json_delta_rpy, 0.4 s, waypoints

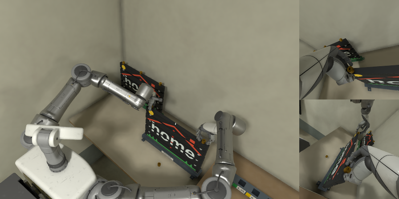R 641 -401 330, 1 0 -100, 18 98 0, 27, tips 15 29 134, 26 72 135, 7 72 135, -11 44 71. L 689 -25 330, -1 -1 -100, -94 -35 1, 27, tips 15 -29 134, 26 -72 136, 7 -73 135, -11 -44 71. Base. Camera -131 -519 1270, 62 39 -68, 56 -83 4

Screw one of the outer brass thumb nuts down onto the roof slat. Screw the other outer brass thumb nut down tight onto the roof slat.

{"right": {"position": {"x": 0.0, "y": 1.5, "z": 0.1}, "rotation": {"roll": 0.5, "pitch": 0.6, "yaw": 31.9}, "grip": 0.19, "thumb": {"thumb_x": 0.0, "thumb_y": 2.9, "thumb_z": 0.0}, "index": {"index_x": 0.0, "index_y": -3.8, "index_z": 0.0}, "middle": {"middle_x": 0.0, "middle_y": -5.0, "middle_z": 0.0}, "ring": {"ring_x": 0.0, "ring_y": 0.0, "ring_z": 0.1}}, "left": {"position": {"x": -0.6, "y": 0.1, "z": 0.6}, "rotation": {"roll": 0.6, "pitch": -0.1, "yaw": 28.9}, "grip": 0.16, "thumb": {"thumb_x": 1.0, "thumb_y": -4.0, "thumb_z": 1.0}, "index": {"index_x": 0.0, "index_y": 7.4, "index_z": 0.0}, "middle": {"middle_x": 0.0, "middle_y": 5.0, "middle_z": 0.0}, "ring": {"ring_x": 0.0, "ring_y": 0.0, "ring_z": 0.1}}, "base": {"forward": -0.1, "left": 0.3, "turn_left": 0.0}}
